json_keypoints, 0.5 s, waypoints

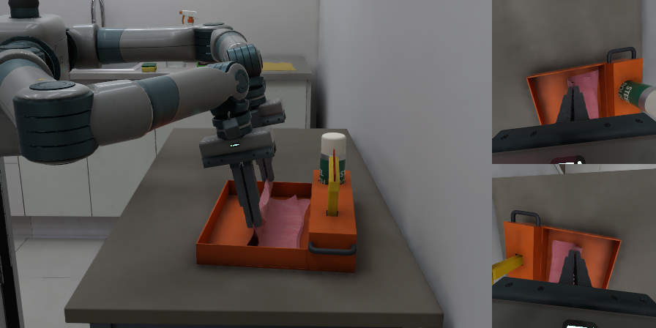R 508 -437 72, 19 -6 -98, -94 26 -20, 3. L 580 -187 73, 20 -5 -98, 94 -27 21, 3. Base. Camera 344 -1472 504, 14 95 -30, 99 -14 0
{"right": {"points": [485.0, -430.5, 189.7, 519.2, -440.3, 74.5, 497.5, -434.2, 69.9]}, "left": {"points": [555.2, -180.8, 189.9, 590.3, -190.3, 75.0, 568.8, -184.2, 70.2]}, "base": [0.0, 0.0, 0.000]}

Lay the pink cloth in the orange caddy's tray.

{"right": {"points": [432.0, -415.5, 143.3, 464.4, -424.9, 27.4, 440.1, -418.1, 22.9]}, "left": {"points": [501.9, -165.4, 143.0, 534.7, -174.3, 27.2, 511.1, -167.6, 22.7]}, "base": [-0.1, 0.0, 0.000]}
